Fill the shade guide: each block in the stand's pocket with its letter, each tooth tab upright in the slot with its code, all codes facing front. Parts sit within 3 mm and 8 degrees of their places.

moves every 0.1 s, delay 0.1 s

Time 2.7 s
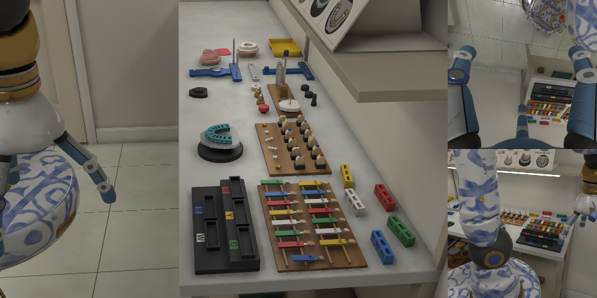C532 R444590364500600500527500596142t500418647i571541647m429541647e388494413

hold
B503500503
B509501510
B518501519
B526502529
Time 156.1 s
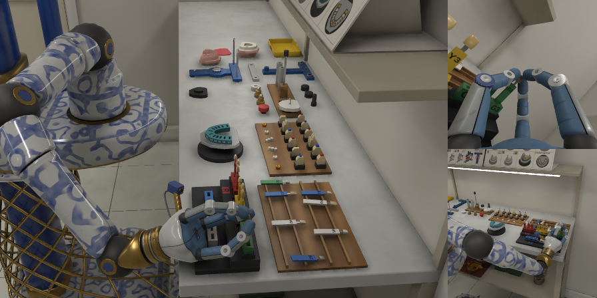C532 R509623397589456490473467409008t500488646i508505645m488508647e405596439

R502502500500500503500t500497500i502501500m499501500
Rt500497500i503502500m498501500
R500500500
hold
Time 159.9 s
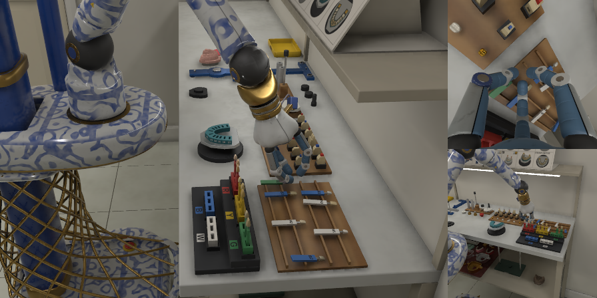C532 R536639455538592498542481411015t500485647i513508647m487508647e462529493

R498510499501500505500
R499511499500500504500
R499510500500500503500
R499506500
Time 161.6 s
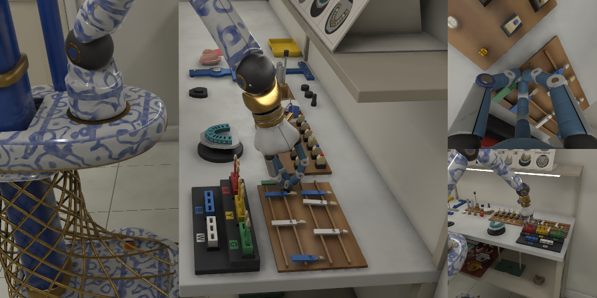C532 R535644455533594500544484412004t500488647i507504645m492506646e465532492

R496486494500496495500m501498499
R494485490501494492500
R491485486502492489500t500502499
R490482484503490486500m502497499
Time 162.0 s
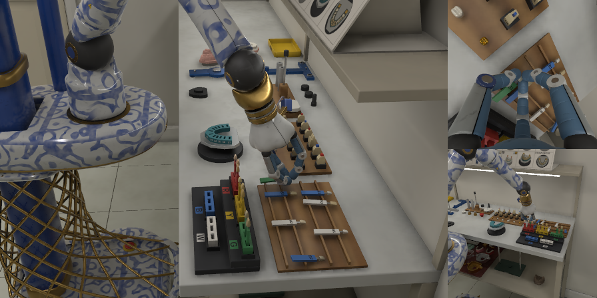C532 R533637451543590503549480415004t500489647i507504645m491507646e457529487

R488480482504489484500
R489480481505489484500e463505468
R489481480505489483500e465509468
R490481479505490482500
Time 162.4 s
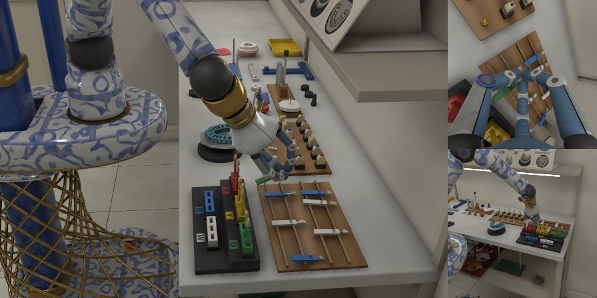C532 R529629443560578516556472422004t500489647i507504645m491506647e442530475

R491482477506491482500
R492483476507493482500
R492485475507494481500
R493486474507495481500
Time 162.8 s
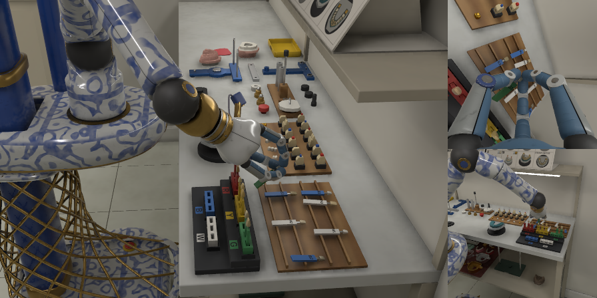C532 R526621434576559529556464426004t500489647i507504645m491506647e432537463

R493488473507497480500
R493490473507499480500m503498498
R492491474507500480500
R490493475507502481500
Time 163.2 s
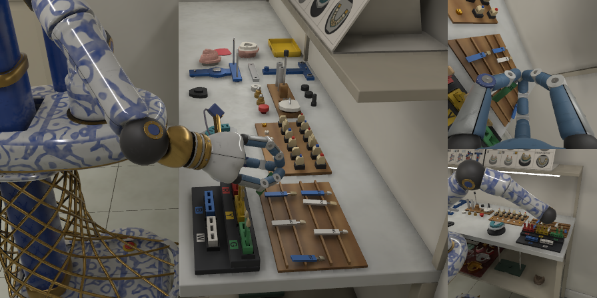C532 R523615423588533535547456423004t500489647i507504645m492507646e424549452

R488495477507504481500
R486496481507505481500
R484498484507506481500
R482500486506508482500
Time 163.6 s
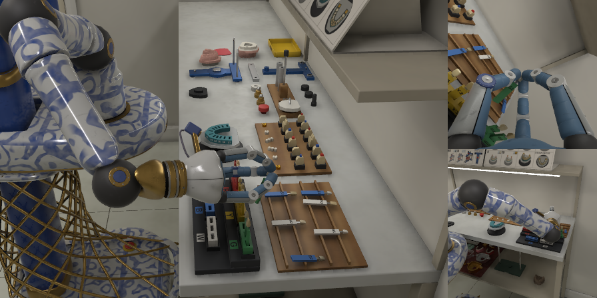C532 R517612414595505530529453417004t500489647i507504645m492507646e415562446

R481503489506509483500
R482506492505510483500
R485509494504510484500
R489513495504510485500
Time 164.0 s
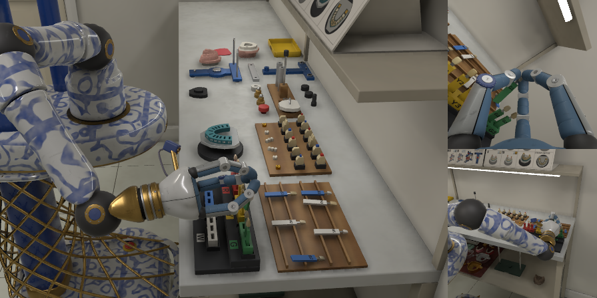C532 R510613409597480516505455411004t500489647i507504645m492507646e404574443

R494514497503509487500
R497513498502508490500
R499509500501505494500
R500504500500502497500
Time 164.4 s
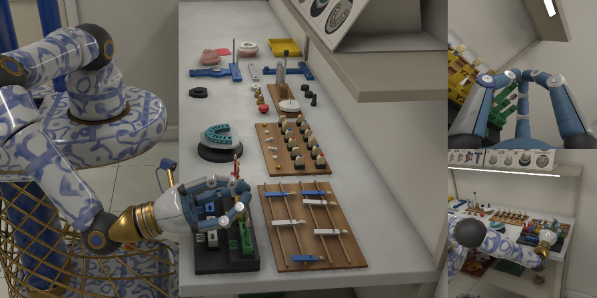C532 R508618408594465504489458410004t500489647i507504645m492507646e401585441

R500501500
hold
hold
R500501501501502500500
R500502501502503499500
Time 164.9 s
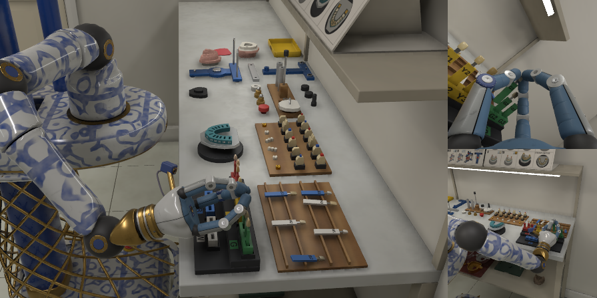C532 R508618408593464504488458410004t500489647i507504645m492507646e400586441

R500502501503504499500
R500502502503504499500
R500502502503505499500
R500503502503505499500
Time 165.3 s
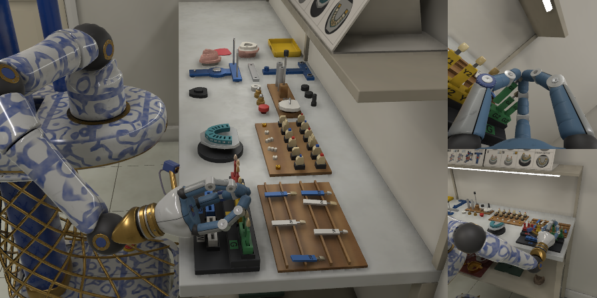C532 R508619408593463497482462409004t500489647i507504645m492507646e398588441

R500502501503504499500
R500502501503503499500
R500502501
R500503500501501500500
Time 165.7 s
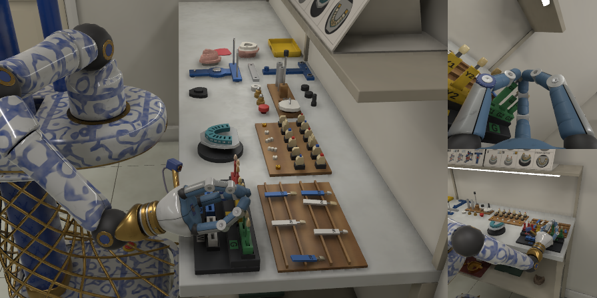C532 R508620409592462490476466409004t500489647i507504645m492507646e397589442

hold
R500502500
R500502501
R500503500
